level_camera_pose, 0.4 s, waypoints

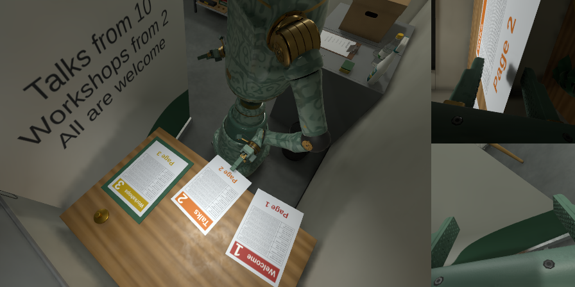R -70 826 1112, -88 45 16, 41 53 74, 110. L 88 854 355, -67 25 -70, 17 97 18, 44. Base. Camera 861, 0 87 50, 100 -1 0
R482707528412545516541553574110 L522714339433525430517597518044 B500500500

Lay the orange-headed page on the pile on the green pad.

R483707528 L521714338433525430517597518004
